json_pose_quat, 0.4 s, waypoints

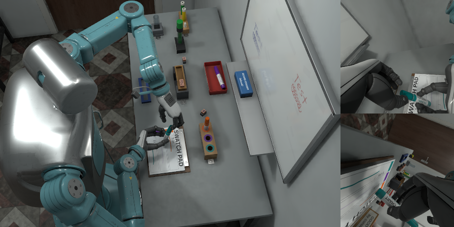R 394 46 76, 92 18 -34, -21 98 -6, 13, tips 15 31 125, 21 59 126, 4 60 125. L 415 53 177, -12 -8 -99, -70 71 3, 27, tips 15 -26 125, 21 -68 126, 3 -68 126. Base. Camera 375 -581 1326, 4 51 -86, 99 -12 -3
{"right": {"position": [0.394, 0.046, 0.076], "rotation": [0.572, -0.105, 0.813, 0.038], "gripper": 0.013, "thumb": [0.015, 0.031, 0.125], "index": [0.021, 0.059, 0.126], "middle": [0.004, 0.060, 0.125]}, "left": {"position": [0.415, 0.053, 0.177], "rotation": [0.073, 0.380, -0.922, 0.014], "gripper": 0.027, "thumb": [0.015, -0.026, 0.125], "index": [0.021, -0.068, 0.126], "middle": [0.003, -0.068, 0.126]}, "base": [0.000, 0.000, 0.000]}

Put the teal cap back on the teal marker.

{"right": {"position": [0.397, 0.046, 0.068], "rotation": [0.639, -0.101, 0.761, 0.043], "gripper": 0.000, "thumb": [0.017, 0.049, 0.119], "index": [0.020, 0.047, 0.121], "middle": [0.005, 0.054, 0.123]}, "left": {"position": [0.415, 0.053, 0.176]}}
